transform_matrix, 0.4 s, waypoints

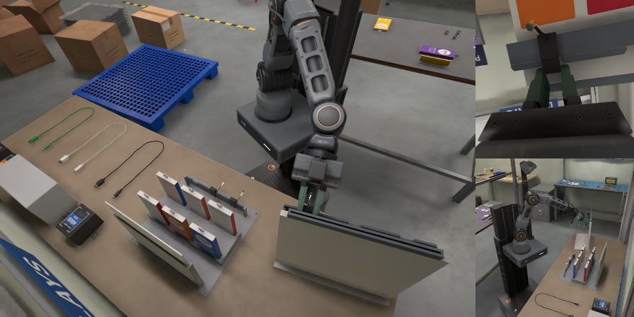R 356 501 293, 66 51 -55, -62 79 0, 21. Base. Camera 596 670 786, -29 -57 -77, -84 53 -7
matrix: -0.432 -0.616 0.659 0.356 -0.338 0.788 0.515 0.501 -0.836 0.000 -0.548 0.293; gripper: 0.021
base: 0.000 0.000 0.000

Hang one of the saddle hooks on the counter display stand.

matrix: -0.433 -0.616 0.658 0.355 -0.340 0.788 0.514 0.501 -0.835 -0.001 -0.551 0.293; gripper: 0.033
